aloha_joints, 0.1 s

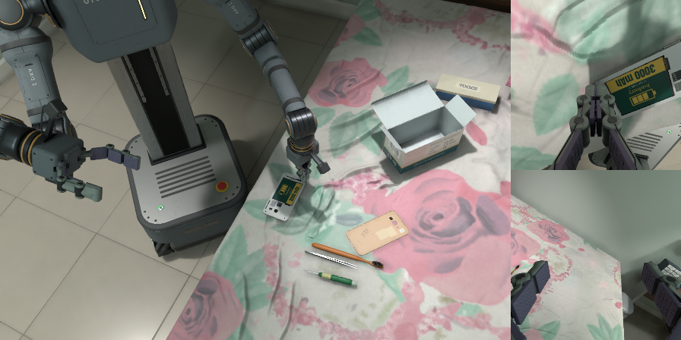R joints 39 4 107 56 -74 -56, 634 -59 560, 63 76 -13, 71 -50 50, 106. L joints -4 24 96 24 -92 -159, 408 337 36, 0 0 -100, 32 -95 0, 0. Torso joints 554. Camera 1153 73 1204, -57 10 -82, 32 94 -11
[-0.061, 0.416, 1.670, 0.410, -1.597, -2.777, 0.00, 0.673, 0.072, 1.861, 0.976, -1.292, -0.986, 1.00, 0.554]

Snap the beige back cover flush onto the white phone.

[-0.069, 0.415, 1.684, 0.411, -1.606, -2.173, 0.01, 0.672, 0.073, 1.861, 0.977, -1.291, -0.985, 1.00, 0.554]
